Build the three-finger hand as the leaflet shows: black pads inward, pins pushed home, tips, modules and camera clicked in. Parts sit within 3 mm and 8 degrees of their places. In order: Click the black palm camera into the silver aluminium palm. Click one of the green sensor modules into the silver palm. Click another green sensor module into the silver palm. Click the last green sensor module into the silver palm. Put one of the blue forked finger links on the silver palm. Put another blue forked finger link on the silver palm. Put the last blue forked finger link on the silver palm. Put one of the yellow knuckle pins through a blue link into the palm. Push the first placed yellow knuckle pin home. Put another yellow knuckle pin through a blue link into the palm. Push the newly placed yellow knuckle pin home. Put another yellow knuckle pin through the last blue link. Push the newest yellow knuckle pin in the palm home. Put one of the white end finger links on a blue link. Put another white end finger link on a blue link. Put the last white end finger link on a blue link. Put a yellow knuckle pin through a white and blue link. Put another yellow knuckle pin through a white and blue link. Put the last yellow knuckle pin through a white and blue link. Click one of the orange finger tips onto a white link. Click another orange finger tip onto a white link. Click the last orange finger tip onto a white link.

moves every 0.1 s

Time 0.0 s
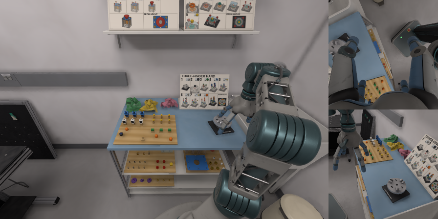C537 R586611363500600500409500459161t500407658i593500658m500593658r407500658e560555296 E476537

hold
Ri503500499r497500499
Ri511500495r489500495
Ri518500490r482500490
Ri521500487r479500487
hold
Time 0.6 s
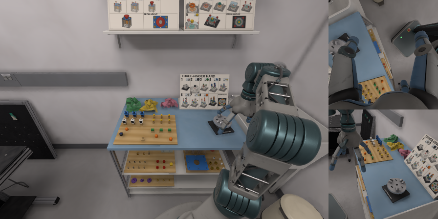C537 R586611363500600500409500459161t500407658i611500648m500593658r389500648e560555296 E476537

Ri513500491r487500491
Ri508500494r492500494
Ri507500494r493500494
Ri504500496r496500496
R500497500i503500497r497500497
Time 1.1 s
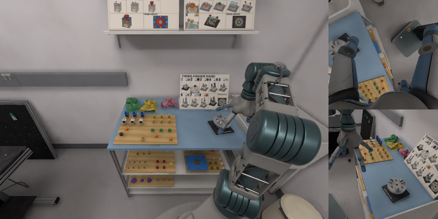C537 R586611363500600500409500459161t500407658i623500639m500593658r377500639e560555296 E476537

R500490500e500491500
R500482500e500482500
R500475500e500477500
R500473500e499478500
R499475500e499479500
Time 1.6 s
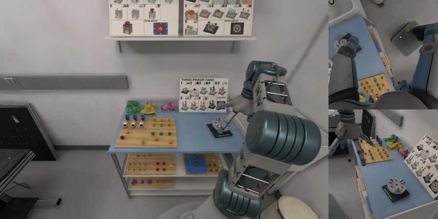C537 R586609363500600500409500459161t500407658i624500638m500593658r376500638e560556296 E476537

R499478500e500479501
R500484500e501479501
R501492500e502486501
Re502495501
hold
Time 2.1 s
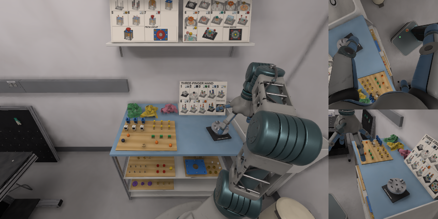C537 R586611363500600500409500459161t500407658i624500638m500593658r376500638e560554296 E476537

hold
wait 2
B500500498
B500500491
B500500481
B500500471
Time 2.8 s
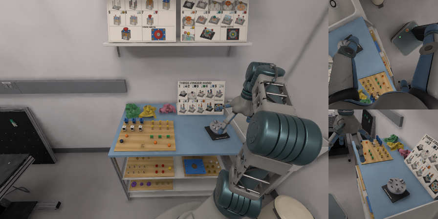C537 R586611363500600500409500459161t500407658i624500638m500593658r376500638e560555296 E476537

B500500462
R500500499 B500500453
B500500445
R501500499 B500500439
B500500433
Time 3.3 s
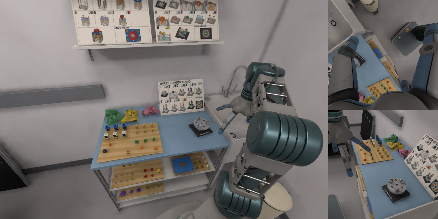C537 R586611362500600500409500459161t500407658i624500638m500593658r376500638e560554296 E476537

B500500428
B500500424
B500500422
B500500420
B500500419
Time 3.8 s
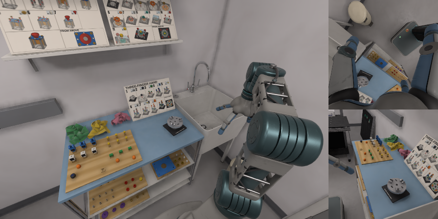C537 R586611362500600500409500459161t500407658i624500638m500593658r376500638e560554296 E476537

B500500420
B500500422
B500500426
B500500431
B500500436
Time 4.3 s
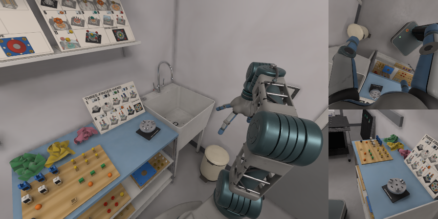C537 R586611362500600500409500459161t500407658i624500638m500593658r376500638e560554296 E476537

B500500442
B500500450
B500500459
B500500468
B500500477
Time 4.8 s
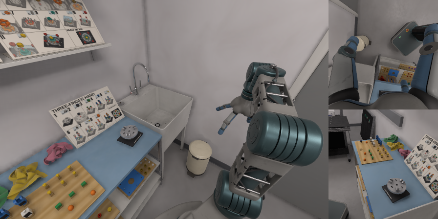C537 R586611362500600500409500459161t500407658i624500638m500593658r376500638e560554296 E476537

R499500501 B500500486
R498500501 B501500497
B506500509
B514500524
B522501538
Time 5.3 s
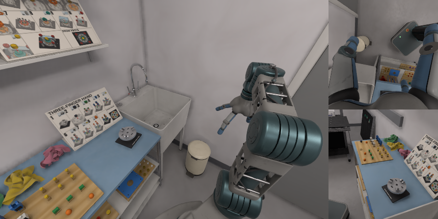C537 R585611363500600500409500459161t500407658i624500638m500593658r376500638e560555296 E476537

B530501551
R498499501 B536502559
B541503566
B544503572
B545503572
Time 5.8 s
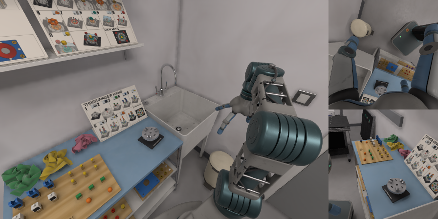C537 R585611363500600500409500459161t500407658i624500638m500593658r376500638e560554296 E476537

B544503571
B542503567
B538502560
B533502551
B526501541
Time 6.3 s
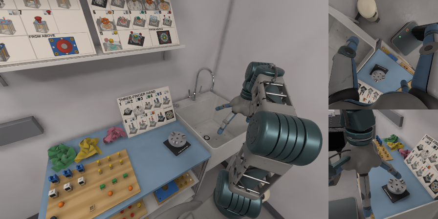C537 R585611363500600500409500459161t500407658i624500638m500593658r376500638e560554296 E476537

R501500499 B518501528
B509501514
R502500498
hold
hold
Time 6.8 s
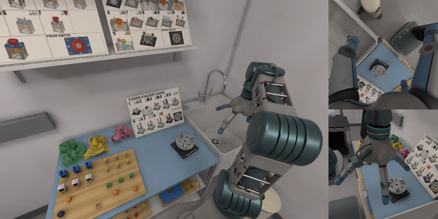C537 R585610363500600500409500459161t500407658i624500638m500593658r376500638e560554296 E476537

hold
B500500500 E503503
E521518
E549543
E574565
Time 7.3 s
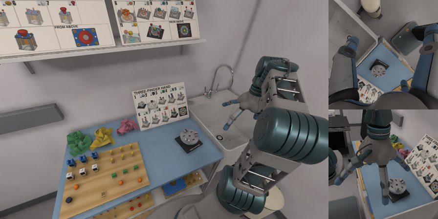C541 R596609356500600500406500466161t500407658i624500638m500593658r376500638e565553291 E480541

E581571
E565557
hold
hold
hold
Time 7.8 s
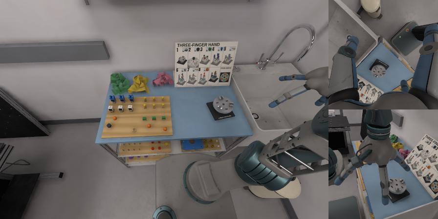C557 R630603324500600500400500496161t500407658i624500638m500593658r376500638e581547272 E498556

hold
hold
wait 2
R490500502t500512500m500488500
R478501504500499500500e495500489
R463505506500497500500t500511500m500489500e491500483
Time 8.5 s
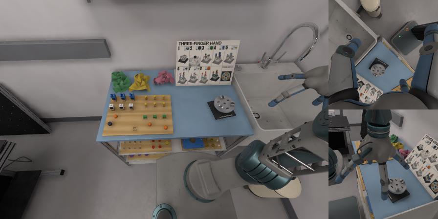C557 R626604324500600500400500496150t500416658i624500638m500585658r376500638e580547269 E498557

R453509507500495500500t500510499m500490499
R444512509500491500500t500511500m500490500
R440514510500488500500t500511500m500489500
R439515509499485501500t500512500m500489500e498505486
R439515509499482501500t500511500m500489500e504504491
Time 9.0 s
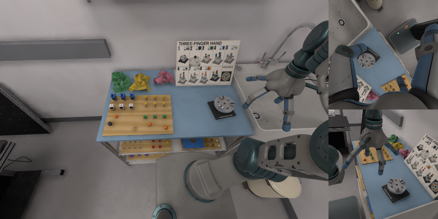C557 R598610329501600500402501479120t500432658i624500638m500570658r376500638e575549260 E498557

R439516508499480501500t500511500m500489500
R439517508499480501500t500512500m500489500
R439517508499480501500t500512500m500489500
R439517508499480501500t500512500m500489500
R438517508499480501500t500512500m500488500
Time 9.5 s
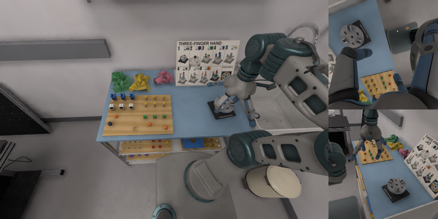C557 R566619333501600499416500446086t500450658i624500638m500555658r376500638e580551263 E498557

R438517507499480501500t500512500m500488500
R438518506499481502500t500513500m500487500
R439518506499481502500t500513500m500487500
R438518506499481502500t500513500m500487500
R438518506500482502500t500506500m500487500
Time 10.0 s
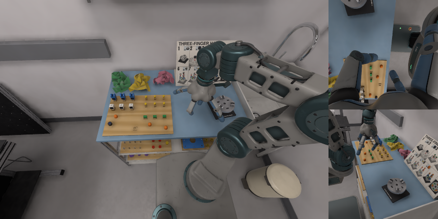C557 R534628336501600497439498421049t500469658i624500638m500537658r376500638e576549281 E498557

R438518505500483502500t500502499m500495499
R438518505500483501500t500509496i499500502m500487495r501500502
R438518505500483501500t500502500i501500500m500496500r499500500
R438519504500484502500t500508497i498500502m500486495r502500502
R438519503501484502500t500513494i494500505m500477489r506500505
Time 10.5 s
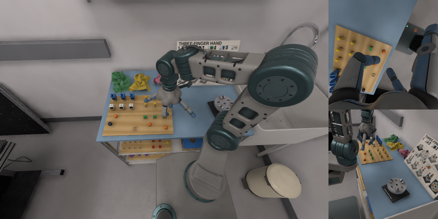C557 R502638338501600497465497406029t500476656i624500638m500524656r376500638e557547301 E498557

R438519504501484502500t500498501i500500499m500502501r500500499
R438519504501485502500i502500498r498500498
R438519503501485502500
R438519502502484501500
R438520502502484501500
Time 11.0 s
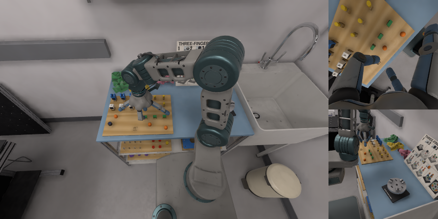C557 R470647339501600498493498400032t500475657i624500638m500525657r376500638e528551312 E498557

R438520502501485501500m500501501
R438520502501485501500
R438520501501487502500
R439521500501490502500
R442520500501493501500
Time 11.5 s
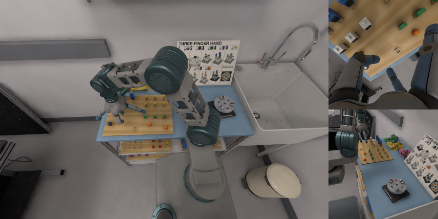C557 R439658340501600499517499402033t500474657i624500638m500526658r376500638e499561318 E498557

R447520500500496501500
R456518500500498501500e463527504
R467516501
R481514501
R490513501
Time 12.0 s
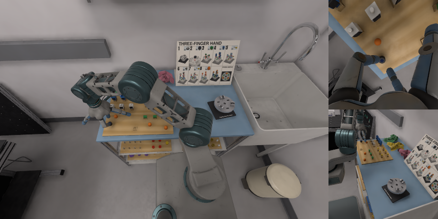C557 R419667339501600499521499402033t500474657i624500638m500526658r376500638e481572319 E498557

R497509501
hold
hold
hold
R501506500
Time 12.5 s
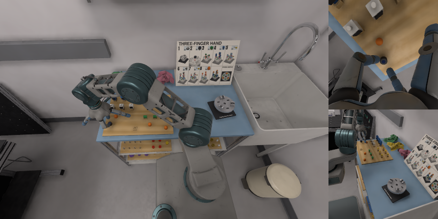C557 R418669339500600500521500402033t500474657i624500638m500526658r376500638e480574319 E498557

R501513500
R501515499
R501512500
R500507500
hold
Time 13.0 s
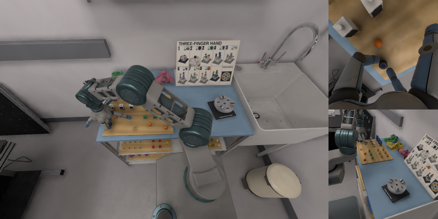C557 R418675339500600500521500402033t500474657i624500638m500526658r376500638e478576320 E498557

R500500500
hold
hold
Rt500504500m500495500
hold
Rt500504500m500495500
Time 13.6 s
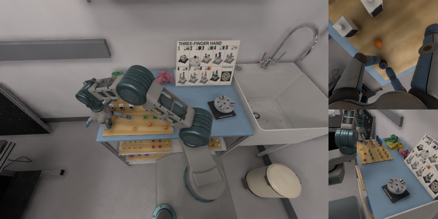C557 R418675339500600500521500402026t500478657i624500638m500522658r376500638e478576320 E498557

Rt500505500m500495500
Rt500503499i499500501m500494498r501500501
Rt500511495i496500504m500482491r504500504
Rt500516491i493500506m500475485r507500506
Rt500514492m500478487
